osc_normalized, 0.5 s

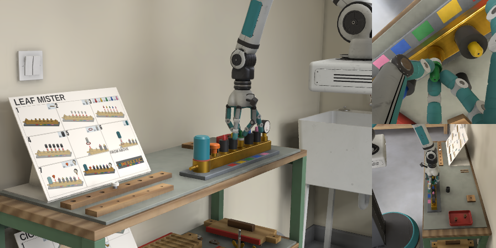R 466 -125 115, 0 0 -100, 98 -19 0, 12, tips 0 -13 146, 89 -29 145, 9 12 146, -8 12 147, -89 -29 145. Camera -163 1670 441, 42 -89 -16, -90 -43 1

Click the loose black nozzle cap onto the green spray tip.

[0.001, -0.001, 0.051, 0.000, 0.000, 0.000, 0.46, 0.000, -0.100, 0.001, 0.129, -0.042, -0.086, 0.059, 0.081, 0.005, -0.060, 0.073, 0.000, -0.116, -0.037, -0.071]
